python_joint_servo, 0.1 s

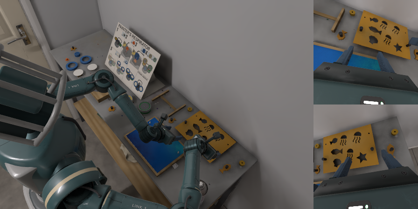R joints 84 55 -98 95 -128 49 57, 612 -286 97, 65 3 -76, 1 -100 -3, 88. L joints 90 -10 -118 78 -138 69 114, 548 -109 64, 76 -1 -65, 4 -100 7, 70. Torso joints 421. Base. Camera 85 -563 1049, 39 51 -77, 79 -62 0
right.servo_j([1.458, 0.956, -1.705, 1.664, -2.236, 0.850, 1.002])
right.gripper.move(0.088)
left.servo_j([1.563, -0.170, -2.056, 1.357, -2.411, 1.211, 1.983])
left.gripper.move(0.070)
torso.move(0.421)
base.move(0.000, 0.000, 0.000)

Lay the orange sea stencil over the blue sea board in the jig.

right.servo_j([1.458, 0.956, -1.705, 1.665, -2.237, 0.851, 1.003])
left.servo_j([1.563, -0.169, -2.056, 1.358, -2.412, 1.211, 1.984])
